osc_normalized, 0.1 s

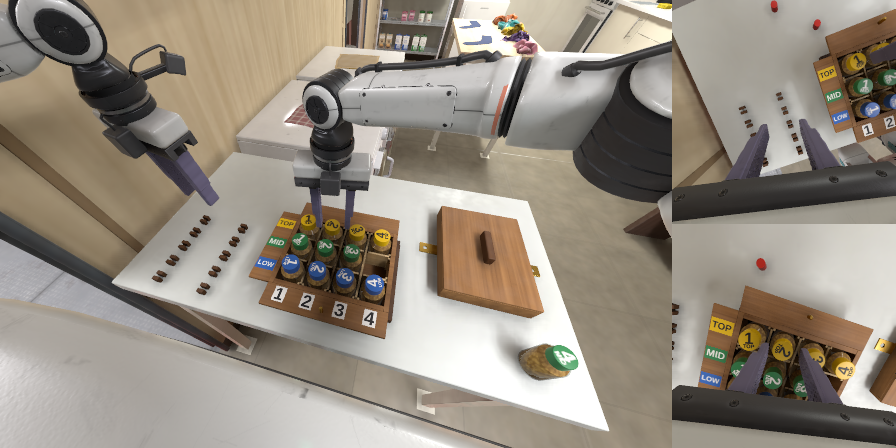R 459 110 105, 1 0 -100, 17 -99 0, 51. L 395 363 188, 10 -2 -99, -21 -98 0, 51. Base. Head 15 51. Camera 144 20 500, 61 16 -78, 26 -97 0

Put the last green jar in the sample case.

[-0.038, -0.101, 0.071, 0.000, 0.000, 0.000, 0.20, 0.000, 0.000, 0.000, 0.000, 0.000, 0.000, 0.20, 0.000, 0.000, 0.000, 0.000, 0.000]
